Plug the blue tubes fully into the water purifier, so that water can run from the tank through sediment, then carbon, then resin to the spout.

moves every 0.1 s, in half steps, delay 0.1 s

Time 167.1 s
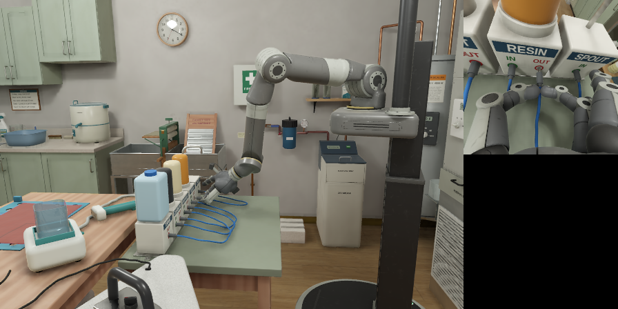C512 R466627605427564526520482596000t500486658i530599675m500509660r470603673e533491555

R464500506i500498501
R461502506
R459500505
R459500505
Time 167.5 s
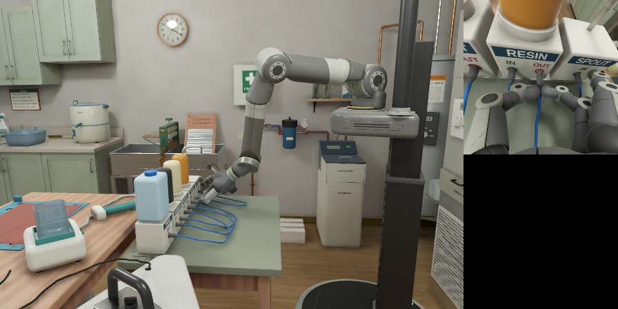C512 R464627605428564526520483596001t500486656i530597676m500511660r470603673e532491555

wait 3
R459498505
R459496505
hold
R457496504
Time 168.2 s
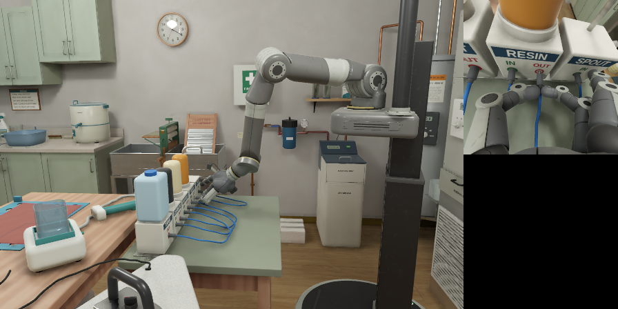C512 R464627605428564526520483596001t500487656i530597676m500511660r470603673e532491555

hold
R469500504
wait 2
R467500503
R466500505
